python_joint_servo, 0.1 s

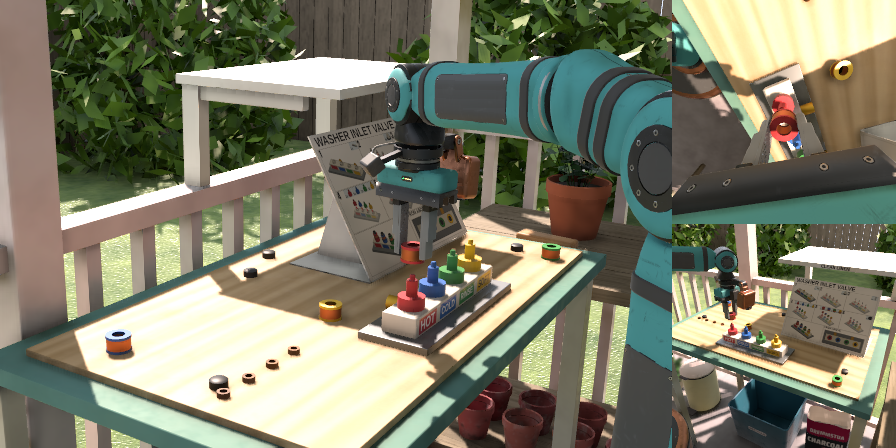R joints 11 -7 103 0 84 60, 572 -95 147, 0 1 -100, 94 33 0, 34. Base. Camera -384 609 517, 83 -49 -27, -51 -86 2
arm.servo_j([0.187, -0.128, 1.804, 0.006, 1.469, 1.045])
arm.gripper.move(0.034)
base.move(0.000, 0.000, 0.000)

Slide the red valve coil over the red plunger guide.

arm.servo_j([0.185, -0.127, 1.809, 0.000, 1.463, 1.047])
arm.gripper.move(0.031)
